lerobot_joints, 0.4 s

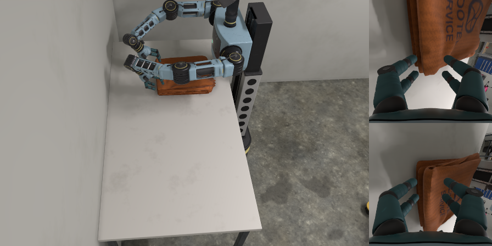R joints 94 9 -114 50 -49 105 38, 463 -96 78, -61 0 -79, -79 0 61, 49, tips 19 -33 131, 19 33 131, -19 32 131, -19 -33 131. L joints 89 11 -104 50 -57 108 -140, 462 95 78, -61 0 -79, -79 0 61, 50, tips 18 33 131, 19 -33 131, -19 -33 131, -19 33 131. Torso joints 633. Base. Camera 527 1468 1492, -10 -60 -79, -99 13 3
{"right_j1.pos": 93.5, "right_j2.pos": 9.4, "right_j3.pos": -113.7, "right_j4.pos": 50.4, "right_j5.pos": -49.3, "right_j6.pos": 104.9, "right_j7.pos": 37.9, "right_grip.pos": 44, "right_thumb_x.pos": 18.5, "right_thumb_y.pos": -32.8, "right_thumb_z.pos": 130.9, "right_index_x.pos": 18.6, "right_index_y.pos": 32.7, "right_index_z.pos": 131.0, "right_middle_x.pos": -18.6, "right_middle_y.pos": 32.5, "right_middle_z.pos": 130.8, "right_ring_x.pos": -18.6, "right_ring_y.pos": -32.8, "right_ring_z.pos": 130.9, "left_j1.pos": 89.4, "left_j2.pos": 10.8, "left_j3.pos": -104.4, "left_j4.pos": 50.5, "left_j5.pos": -57.3, "left_j6.pos": 107.9, "left_j7.pos": -139.9, "left_grip.pos": 44, "left_thumb_x.pos": 18.4, "left_thumb_y.pos": 32.6, "left_thumb_z.pos": 131.1, "left_index_x.pos": 18.6, "left_index_y.pos": -33.2, "left_index_z.pos": 131.0, "left_middle_x.pos": -18.6, "left_middle_y.pos": -33.1, "left_middle_z.pos": 130.9, "left_ring_x.pos": -18.6, "left_ring_y.pos": 32.7, "left_ring_z.pos": 131.0, "t1.pos": 632.5, "forward.pos": 0.0, "left.pos": 0.0, "turn_left.pos": 0.0}

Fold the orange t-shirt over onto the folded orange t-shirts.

{"right_j1.pos": 96.2, "right_j2.pos": 10.1, "right_j3.pos": -113.2, "right_j4.pos": 51.7, "right_j5.pos": -50.8, "right_j6.pos": 103.1, "right_j7.pos": 38.1, "right_grip.pos": 45, "right_thumb_x.pos": 18.5, "right_thumb_y.pos": -33.0, "right_thumb_z.pos": 130.9, "right_index_x.pos": 18.6, "right_index_y.pos": 33.2, "right_index_z.pos": 130.9, "right_middle_x.pos": -18.6, "right_middle_y.pos": 32.9, "right_middle_z.pos": 130.9, "right_ring_x.pos": -18.6, "right_ring_y.pos": -34.0, "right_ring_z.pos": 130.7, "left_j1.pos": 92.1, "left_j2.pos": 11.5, "left_j3.pos": -104.1, "left_j4.pos": 51.8, "left_j5.pos": -58.6, "left_j6.pos": 106.2, "left_j7.pos": -139.7, "left_grip.pos": 45, "left_thumb_x.pos": 18.4, "left_thumb_y.pos": 33.3, "left_thumb_z.pos": 131.0, "left_index_x.pos": 18.6, "left_index_y.pos": -33.5, "left_index_z.pos": 131.1, "left_middle_x.pos": -18.6, "left_middle_y.pos": -33.3, "left_middle_z.pos": 131.0, "left_ring_x.pos": -18.6, "left_ring_y.pos": 33.5, "left_ring_z.pos": 130.8, "t1.pos": 631.9, "forward.pos": 0.1, "left.pos": 0.0, "turn_left.pos": 0.0}
